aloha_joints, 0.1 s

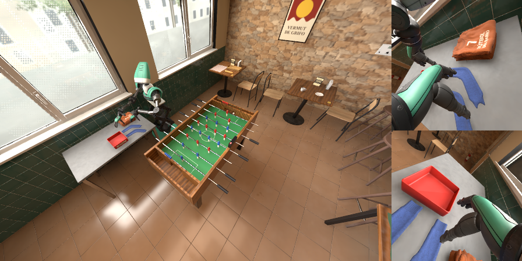R joints 52 2 -48 72 12 -71 37, 617 43 143, 9 1 -100, 98 17 9, 96, tips 26 -5 125, 21 107 124, 4 110 125, -13 110 120, -30 108 100. L joints 62 63 -77 125 57 -49 22, 411 107 137, 0 -2 -100, -71 70 -1, 96, tips 15 13 123, 21 -105 124, 4 -106 125, -12 -107 122, -28 -104 102. Torso joints 304. Base. Camera 635 1816 1436, -41 -53 -74, -74 67 -6
[1.079, 1.098, -1.341, 2.184, 0.996, -0.862, 0.384, 1.00, 0.015, 0.013, 0.123, 0.021, -0.105, 0.124, 0.004, -0.106, 0.125, -0.012, -0.107, 0.122, -0.028, -0.104, 0.102, 0.916, 0.043, -0.836, 1.261, 0.207, -1.235, 0.647, 1.00, 0.026, -0.005, 0.125, 0.021, 0.107, 0.124, 0.004, 0.110, 0.125, -0.013, 0.110, 0.120, -0.030, 0.108, 0.100, 0.304, 0.000, 0.000, 0.000]

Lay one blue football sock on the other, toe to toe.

[1.079, 1.098, -1.341, 2.183, 0.996, -0.862, 0.384, 1.00, 0.015, 0.012, 0.122, 0.021, -0.106, 0.124, 0.004, -0.106, 0.125, -0.012, -0.107, 0.122, -0.028, -0.105, 0.102, 0.916, 0.043, -0.836, 1.261, 0.207, -1.235, 0.648, 1.00, 0.015, -0.013, 0.123, 0.021, 0.106, 0.125, 0.004, 0.106, 0.125, -0.012, 0.107, 0.121, -0.029, 0.105, 0.102, 0.304, 0.000, 0.000, 0.000]
